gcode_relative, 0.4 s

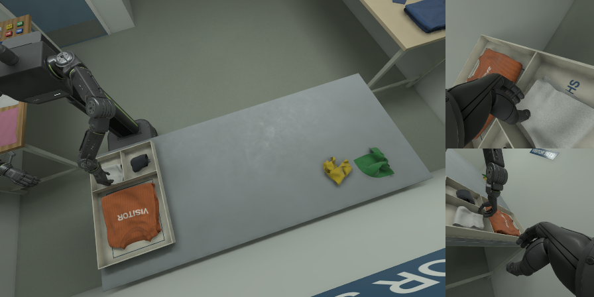R 501 -181 201, 25 27 -93, 63 68 37, 41, tips 13 12 105, 18 65 105, 4 66 106, -10 66 102, -24 67 92. L 553 127 71, -24 15 -96, -94 21 27, 23, tips 13 -22 104, 17 -57 105, 4 -57 105, -11 -58 102, -23 -59 92. Base. Camera 1002 782 1187, -36 3 -93, 27 96 -7

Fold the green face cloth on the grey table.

T1 G91 G1 X0.0 Y0.0 Z0.0 A0.0 B0.0 C0.0 S41.1
T2 G91 G1 X0.6 Y0.2 Z2.6 A0.2 B-0.2 C0.1 S22.4
